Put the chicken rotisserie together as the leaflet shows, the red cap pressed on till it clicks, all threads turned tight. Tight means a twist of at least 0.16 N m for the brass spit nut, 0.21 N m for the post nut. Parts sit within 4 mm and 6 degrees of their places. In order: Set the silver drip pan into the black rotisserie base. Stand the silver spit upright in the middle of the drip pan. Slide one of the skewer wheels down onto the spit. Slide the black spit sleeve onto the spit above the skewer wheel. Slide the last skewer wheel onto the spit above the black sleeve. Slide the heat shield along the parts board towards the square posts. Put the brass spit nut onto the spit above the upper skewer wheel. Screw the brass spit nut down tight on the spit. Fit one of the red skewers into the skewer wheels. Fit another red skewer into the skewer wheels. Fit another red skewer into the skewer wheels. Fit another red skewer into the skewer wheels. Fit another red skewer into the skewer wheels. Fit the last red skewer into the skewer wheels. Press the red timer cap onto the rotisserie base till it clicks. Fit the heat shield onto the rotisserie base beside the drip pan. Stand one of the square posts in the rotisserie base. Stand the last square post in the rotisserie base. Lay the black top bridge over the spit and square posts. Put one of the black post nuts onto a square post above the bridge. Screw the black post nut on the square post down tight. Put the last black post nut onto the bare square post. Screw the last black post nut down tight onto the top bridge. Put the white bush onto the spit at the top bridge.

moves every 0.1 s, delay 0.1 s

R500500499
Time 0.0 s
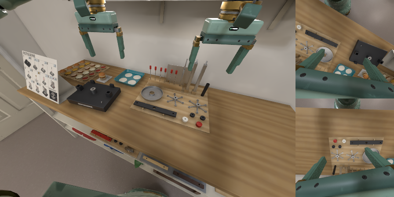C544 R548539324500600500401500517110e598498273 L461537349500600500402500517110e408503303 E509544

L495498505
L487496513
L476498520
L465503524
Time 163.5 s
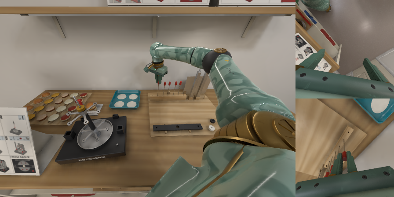C540 R518588402512598513427500568012e563532344 L318548212500600500423500436110e376521178 E460540

R500472499
R500474497
R502483486
R503492472
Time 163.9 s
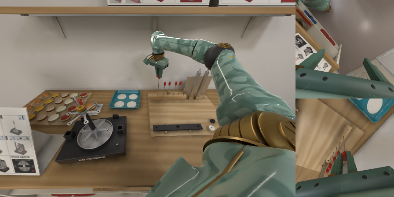C540 R518576401512598513427499568012e563527343 L318548212500600500423500436110e376521178 E460540

R499497459
R492499452
R483500451498500500500
R476501452498498500500
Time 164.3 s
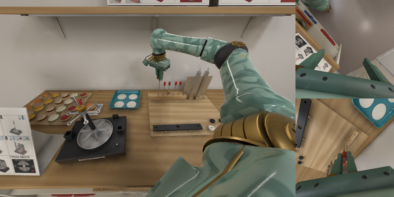C540 R517574386512598514427499568012e572526340 L318548212500600500423500436110e376521178 E460540

R470500455499492500500
R467498457499488501500
R464495459499486501500
R463493462499485500500
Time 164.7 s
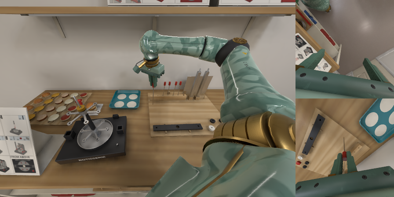C540 R505574367510598514421500561012e569523340 L318548212500600500423500436110e376521178 E460540

R461490464499484500500
R461486465499484501500
R462481467499485501500
R462477470499485501500
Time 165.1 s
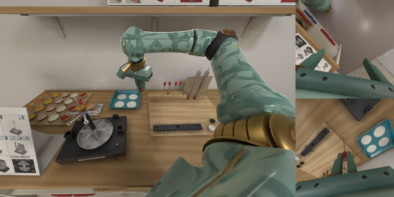C540 R489570352507599516409500541012e558518342 L318548212500600500423500436110e376521178 E460540

R463473473499485501500
R464470476500485500500
R466465481500485500500
R467461485500485501500
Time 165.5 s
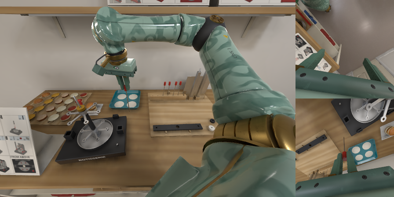C540 R472559340503599516402500520012e543509340 L318548212500600500423500436110e376521178 E460540

R468459490500485501500
R469460494500485500500
R467464499500487500500
R465472503500491501500
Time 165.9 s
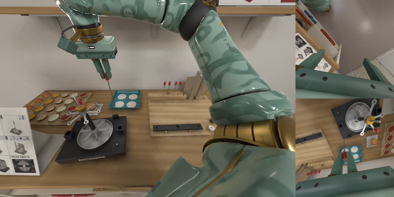C540 R458541335500599516400500497012e529501334 L318548212500600500423500436110e376521178 E460540

R463485503500495501500
R464496501e462506487
R472503499
R481505498
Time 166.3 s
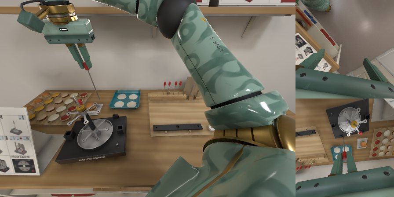C540 R443534336498599515401500488012e513499327 L318548212500600500423500436110e376521178 E460540

R491503499
hold
hold
hold
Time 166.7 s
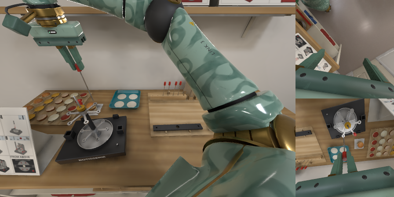C540 R437535336498599515401500488012e508501326 L318548212500600500423500436110e376521178 E460540

R501506500
R502511499500500499500
R502512499
R501509500
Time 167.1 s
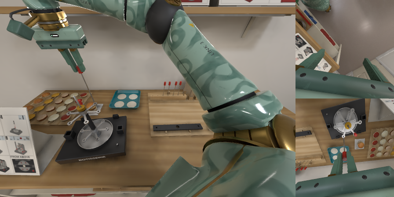C540 R437538336498599515401500488012e509502327 L318548212500600500423500436110e376521178 E460540

R500505500
hold
hold
hold
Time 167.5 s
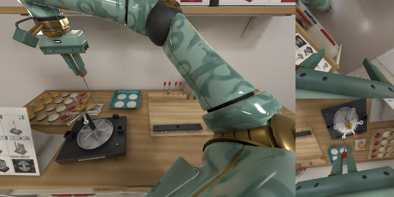C540 R437540336498599515401500488012e509503327 L318548212500600500423500436110e376521178 E460540

R501510499
R501521499
R501530500
R500536500
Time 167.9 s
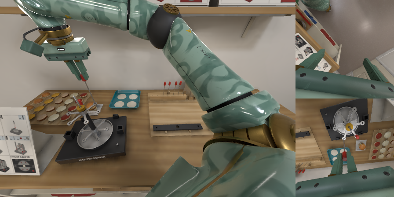C540 R438546336498599516401500488012e510505329 L318548212500600500423500436110e376521178 E460540

R500539500
R501538500e502525512
R501534500
R500530500
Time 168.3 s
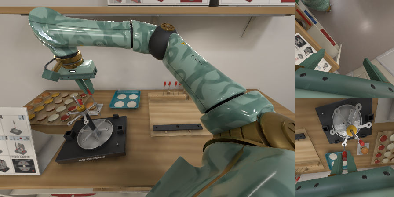C540 R437563336498599515401500488012e510514334 L318548212500600500423500436110e376521178 E460540

R500522500
R501516499
R500513500
R499510500
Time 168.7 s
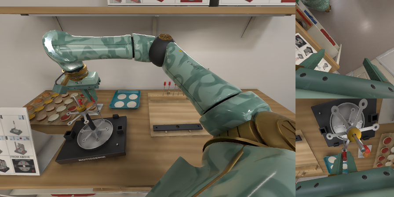C540 R437572336498599515401500488012e510521336 L318548212500600500423500436110e376521178 E460540

R499506500
hold
hold
hold
R501499500500500500516
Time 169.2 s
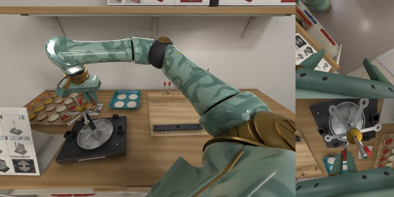C540 R437575336498599515401500488012e510523337 L318548212500600500423500436110e376521178 E460540

hold
hold
hold
R501493498
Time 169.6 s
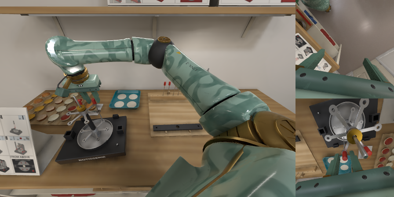C540 R437574336498599515401500488028e510523337 L318548212500600500423500436110e376521178 E460540

R501482497
R504476499
R511477503
R524482511500501500500
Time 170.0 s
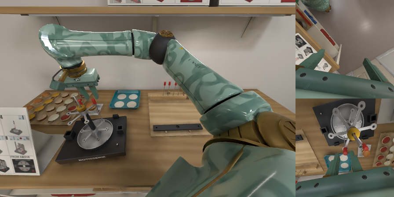C539 R438567336498599515401500488028e511519336 L318548212500600500423500436110e376521178 E460540

R538486519500502500500
R547492523500505500500
R552498523500510500500
R553503523500513500500e548505511
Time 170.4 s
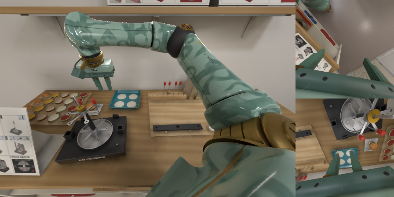C540 R454562343499599516400500493028e525515340 L318548212500600500423500436110e376521178 E460540

R552507524500515499500
R551509526500515499500
R550510528500515500500
R549512529500515500500
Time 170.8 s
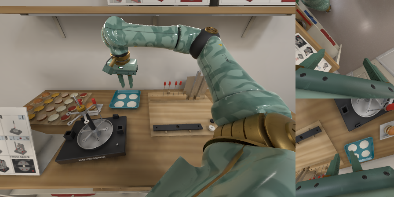C540 R477565354502599516401500515028e546517343 L318547212500600500423500436110e376521178 E460540

R547513531500515499500
R545512533500515499500
R544512535501515499500
R542512537501515499500
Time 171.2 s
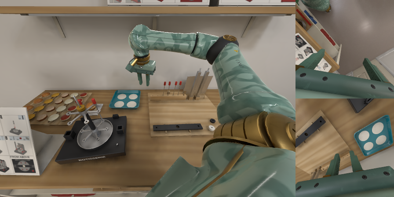C540 R497571368505599515407500536028e562522342 L318548212500600500423500436110e376521178 E460540

R541512538501515499500
R540511539501514500500
R538510541501514500500
R535509540500514499500
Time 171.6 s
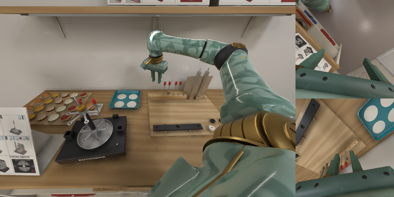C540 R514576384509599514417499556028e571527340 L318547212500600500423500436110e376521178 E460540

R532508538501512499500
R525506531501509500500
R518504523
R510502513501501500500
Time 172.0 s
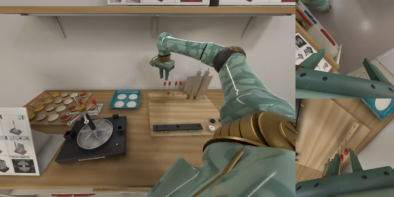C540 R527579399511599512427500568028e572530341 L318547212500600500423500436110e376521178 E460540

R503500505
R500499501
hold
hold
hold
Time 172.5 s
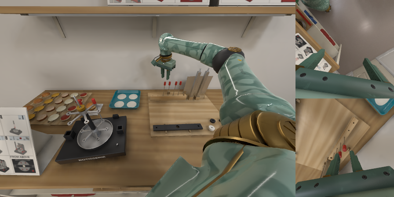C540 R529580401512598513427500568028e571531341 L318547212500600500423500436110e376521178 E460540

hold
R499499500
hold
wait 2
R501508499
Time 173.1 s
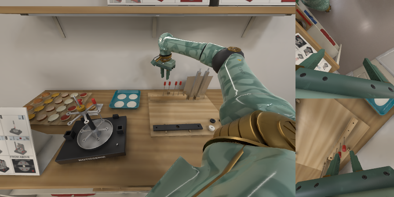C540 R528579401512598513427500568028e571531341 L318547212500600500423500436110e376521178 E460540

R502517500
R503522501
R503521502
R502518501
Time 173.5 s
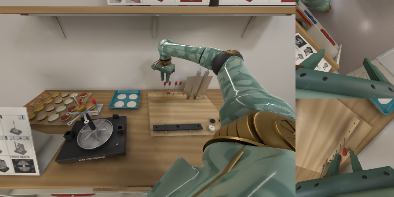C540 R529587402512598513427500568028e572533341 L318547212500600500423500436110e376521178 E460540

R502514501
R502507501
R501502500
hold
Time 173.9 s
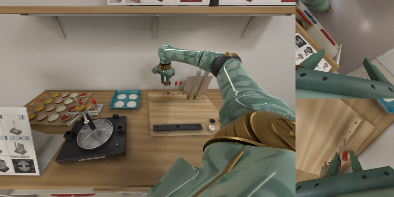C540 R530592402512598513427500568028e572535341 L318547212500600500423500436110e376521178 E460540

R500500499500500500471
hold
hold
R501499500
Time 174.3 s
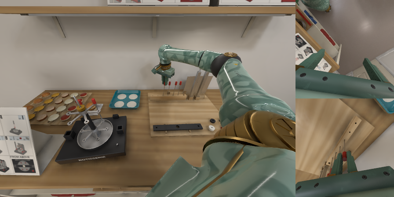C540 R529592402511598513427499568013e572535341 L318547212500600500423500436110e376521178 E460540

hold
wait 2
R501490499
R501480499
R501473498
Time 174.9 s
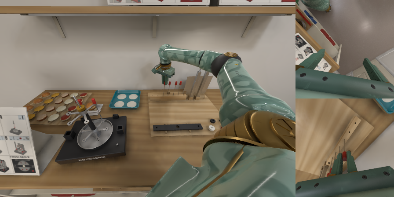C540 R529590402511598513427499568013e572535341 L318547212500600500423500436110e376521178 E460540

R501471498
R501472499
R501474496
R501482484
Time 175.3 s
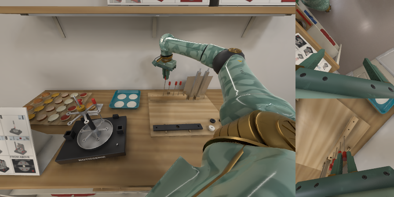C540 R530579402511598513427499568013e572531341 L318547212500600500423500436110e376521178 E460540

R500490469
R497493456
R493492448499498500500
R487490445499493500500
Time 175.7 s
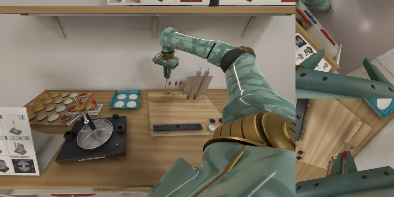C540 R529573390512598514427499568012e579530338 L318547212500600500423500436110e376521178 E460540

R482489446498488500500
R477488449498485500500
R473487452499484500500
R470485454499484500500
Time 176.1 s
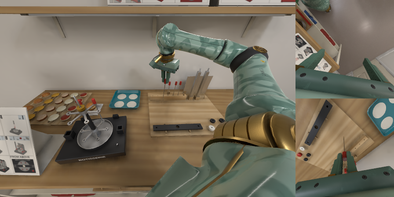C540 R522568368510598515417499556012e583528335 L318547212500600500423500436110e376521178 E460540

R467484455499483500500
R463483458499483500500
R461483460499484500500
R459482463499484500500
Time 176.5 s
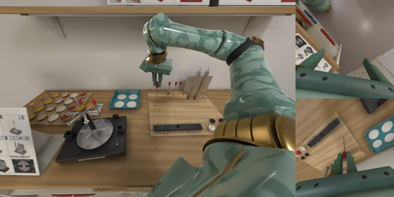C540 R508562350506598517406500534012e576521337 L318547212500600500423500436110e376521178 E460540

R457481465499483501500
R456481467499483501500
R454480468499483501500
R453480471499484500500
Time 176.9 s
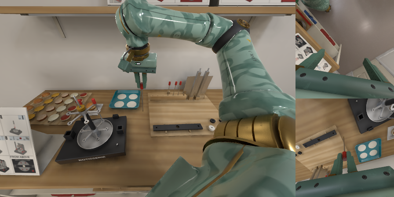C540 R490554335502598518401500511012e559511339 L318547212500600500423500436110e376521178 E460540

R452480473499485500500
R451481475499489501500
R450481476499494501500
R449481479e450487483
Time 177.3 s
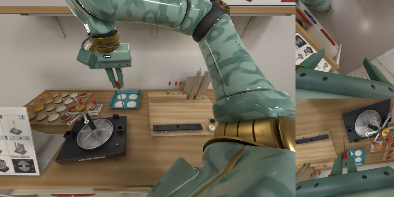C540 R470545324500599517400501491012e539502336 L318548212500600500423500436110e376521178 E460540

R448482481500499501500e450490480
R447483484e450493476
R447485486
R445487490
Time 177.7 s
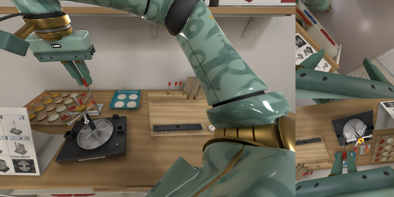C540 R448538317499599516401501488012e517497328 L318548212500600500423500436110e376521178 E460540

R445490496
R449496504
R456501510
R469504514
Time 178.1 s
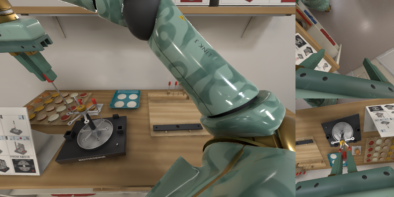C539 R426534315500599516401501488012e496499313 L318548212500600500423500436110e376521178 E460540

R482505513
R492503508
hold
R500500500
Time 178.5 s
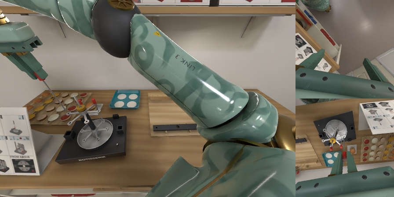C540 R416535320499599516401501488012e486504306 L318548212500600500423500436110e376521178 E460540

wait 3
R501500500
hold
hold
R501505500
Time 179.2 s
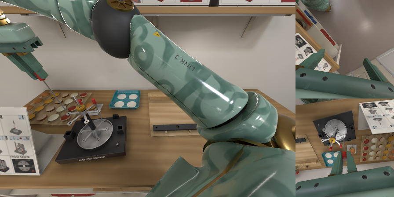C540 R416535320499599516401500488012e486504306 L318548212500600500423500436110e376521178 E460540

R501511501501500500500
R501511501
R501509500
hold
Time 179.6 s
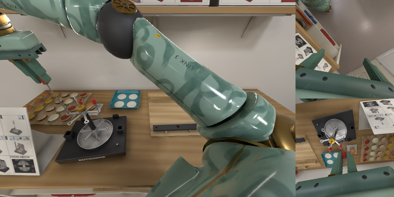C540 R416539320499598517401501488012e487505308 L318548212500600500423500436110e376521178 E460540

R501501500
hold
hold
R500510500
R500521500
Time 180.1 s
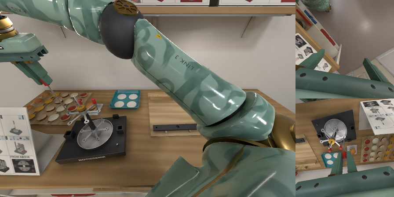C540 R416540321498599517401501488012e487506309 L318548212500600500423500436110e376521178 E460540

R501531500
R501536500
R501539499
R501538500
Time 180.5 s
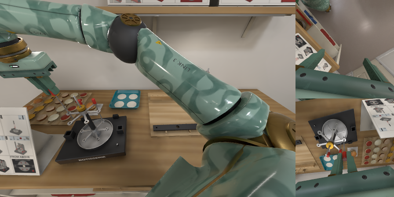C540 R416553321498598517401500488012e489511315 L318548212500600500423500436110e376521178 E460540

R501534500
R501529500
R501522499
R500516499
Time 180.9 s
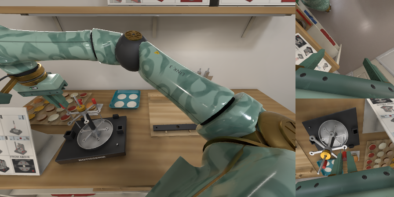C540 R416568321498599517401500488012e489518320 L318548212500600500423500436110e376521178 E460540

R501512499
R501510498
R501506499
hold
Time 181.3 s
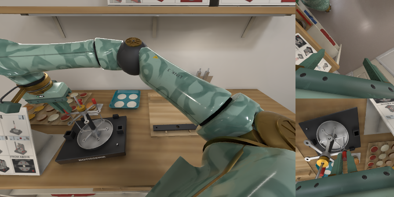C540 R416574320498599517401500488012e489521321 L318548212500600500423500436110e376521178 E460540

hold
hold
R501499499500500500516
Re501504502
hold
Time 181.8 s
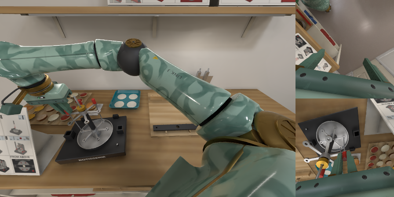C540 R417574320498599517401500488017e489521321 L318548212500600500423500436110e376521178 E460540

hold
R500494499
R500483497
R503477493
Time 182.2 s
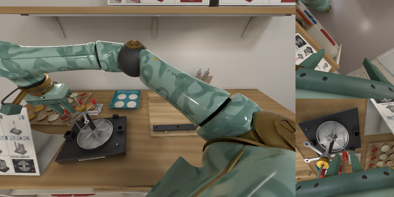C540 R417574320498599517401500488028e489522321 L318548212500600500423500436110e376521178 E460540

R508479488
R517485482
R528490476500502500500
R539494478500505500500
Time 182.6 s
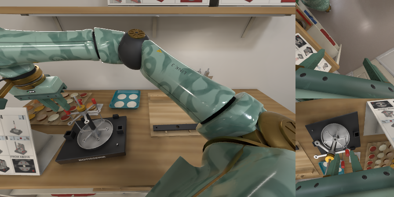C539 R420565315498598517401500488028e492516321 L318548212500600500423500436110e376521178 E460540

R548496487499507499500
R552498498499509499500
R553501508499510499500
R552502515499510499500
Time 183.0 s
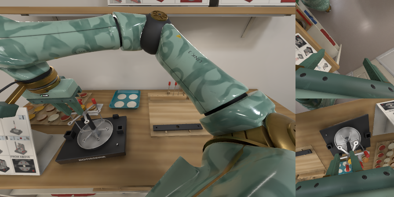C539 R438564309499598518400500498028e506508328 L318548212500600500423500436110e376521178 E460540

R551503521500510499500e546499520
R549503525500510500500e548498516
R547504528499510499500e550495511
R546505530499510499500
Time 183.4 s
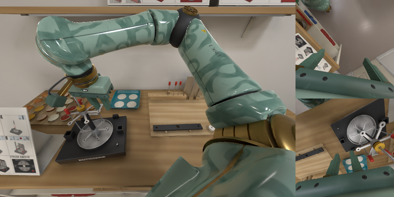C540 R460565317502598518401499512028e526506336 L318548212500600500423500436110e376521178 E460540

R544505532500510499500
R543505534500510499500
R542506536500510499500
R541506537500510500500
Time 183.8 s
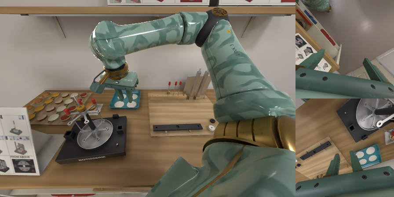C540 R479567331504599516404500526028e547507339 L318548212500600500423500436110e376521178 E460540

R540506537501510500500
R539506538501510499500
R538507539500510499500
R537507540500510499500
